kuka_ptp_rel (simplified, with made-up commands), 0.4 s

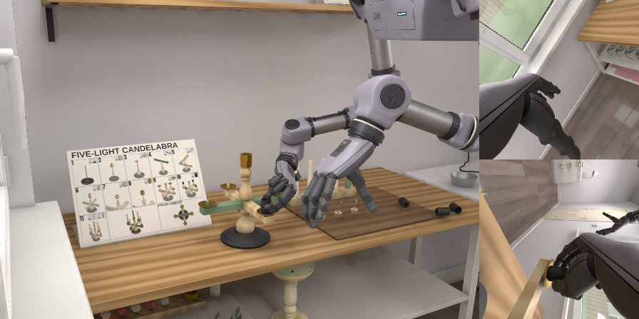R joints -22 3 101 66 -58 -148, 341 -125 152, 75 22 -62, -25 97 4, 21, tips 10 30 123, 22 66 125, 5 66 125, -12 43 55, -28 40 51. L joints -22 10 132 0 -82 0, 318 326 303, -15 17 -97, -99 4 16, 96, tips 15 12 123, 26 -105 124, 5 -106 125, -16 -106 122, -40 -102 103. Torso joints 791. Base. Camera 652 1082 618, -18 -95 -26, -98 19 0

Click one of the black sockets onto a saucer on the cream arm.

R: PTP_REL {A1 0.18, A2 -0.36, A3 2.20, A4 -1.72, A5 -1.25, A6 2.49}
R: GRIP(5.6)
L: PTP_REL {A1 0.17, A2 -0.06, A3 -0.08, A4 -0.01, A5 -0.04, A6 -0.05}
